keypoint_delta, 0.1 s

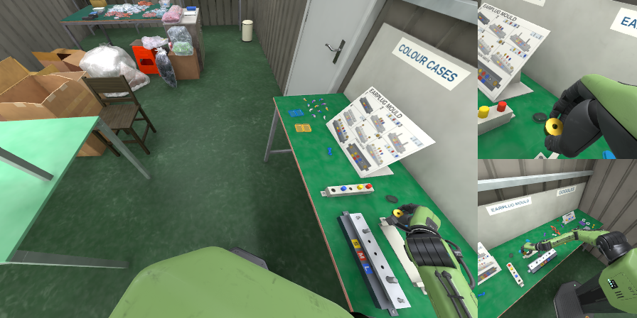R 569 574 171, 20 91 37, 81 -36 45, 23, tips 16 28 124, 24 66 125, 6 65 125, -10 43 55. Base. Camera 691, 0 81 58, 100 0 0

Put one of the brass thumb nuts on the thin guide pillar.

R472496505506496501483509487t501516495i499491498m500492497r500500500
